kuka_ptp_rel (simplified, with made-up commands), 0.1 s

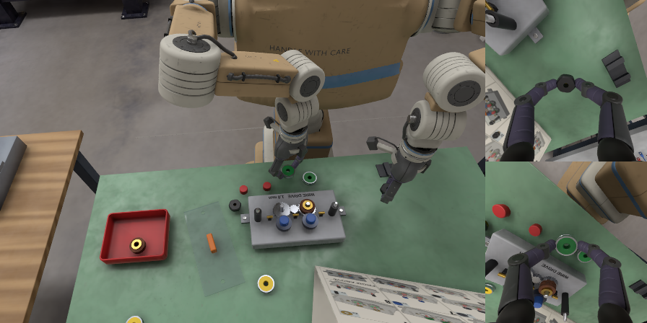R joints 107 1 -104 120 -70 6 79, 260 -72 46, -1 0 -100, -64 77 0, 32, tips 0 -24 146, 0 25 146. L joints 115 18 -109 114 -70 15 157, 341 153 88, 0 0 -100, -88 48 0, 25, tips 0 21 146, 0 -21 147. Torso joints 483. Base. Camera 702 -147 731, -56 -5 -82, -3 100 -5

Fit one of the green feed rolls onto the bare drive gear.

R: PTP_REL {A1 1.32, A2 0.29, A3 -0.04, A4 0.21, A5 0.66, A6 1.14, A7 2.49}
R: GRIP(16.4)
R: SET_index({index_x 0.0, index_y -1.8, index_z 0.0})
L: PTP_REL {A1 -0.12, A2 -0.02, A3 -0.07, A4 -0.01, A5 0.05, A6 -0.13, A7 0.00}
L: GRIP(10.2)
SET_torso({t1 0.8})
